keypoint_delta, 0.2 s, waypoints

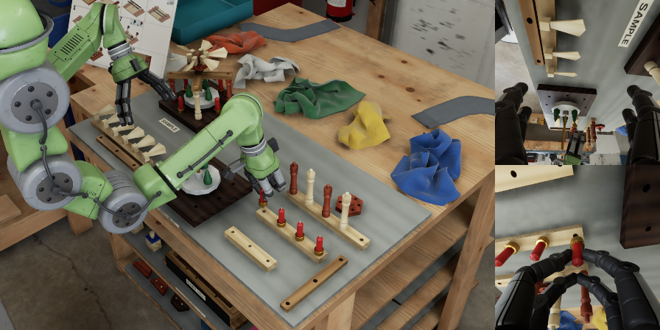R 28 932 1022, 22 97 14, -54 0 84, 7, tips 18 -11 146, 18 12 146, -18 4 145, -18 -6 145. L -287 877 1290, 37 87 -33, 67 0 74, 126, tips 18 74 147, 18 -74 147, -18 -74 147, -18 74 147. Base. Camera 1885, -2 64 77, 100 2 0

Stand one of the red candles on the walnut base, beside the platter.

R485475523496500503505500492t500525486i500464478m500467476r500533478 L500500500t500500500r500500500 B500500500
